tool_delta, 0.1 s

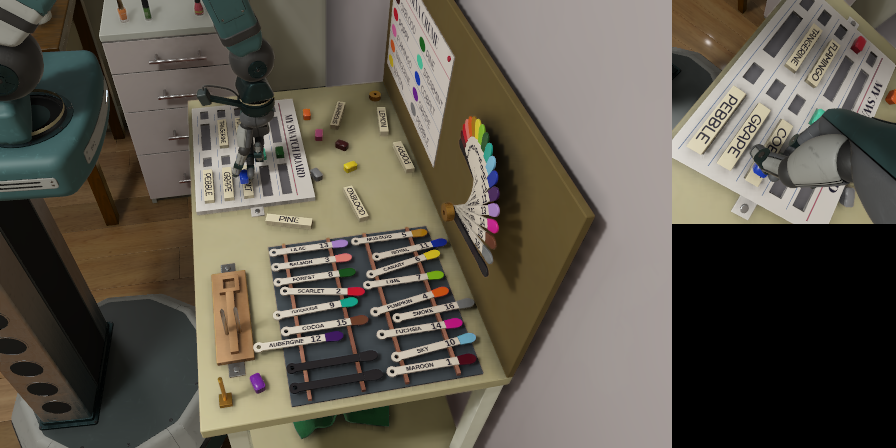R -146 784 828, 2 80 -60, -3 60 80, 0, tips 49 51 116, 20 45 120, 5 40 64. Base. Camera 1633, 1 75 67, 100 -2 0

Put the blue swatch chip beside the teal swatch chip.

R505541469500500500500t494502501i500500499 B500500500
